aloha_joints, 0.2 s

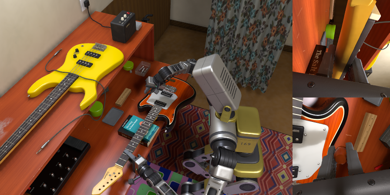R joints 64 57 -46 123 -119 103 128, 462 -267 135, 49 -8 -86, 85 23 47, 18. L joints 17 51 -34 114 -136 6 94, 518 145 85, 78 -63 -1, -3 -5 100, 22. Torso joints 220. Base. Camera 263 916 1368, 12 -67 -73, -99 -15 -3
[0.305, 0.891, -0.586, 1.991, -2.371, 0.112, 1.648, 0.20, 1.119, 0.994, -0.803, 2.138, -2.081, 1.791, 2.235, 0.16, 0.220, 0.000, 0.000, 0.000]

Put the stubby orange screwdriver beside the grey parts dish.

[0.303, 0.891, -0.594, 1.984, -2.369, 0.100, 1.647, 0.00, 1.162, 0.912, -0.953, 2.180, -2.339, 1.754, 2.021, 0.09, 0.220, 0.000, 0.000, 0.000]
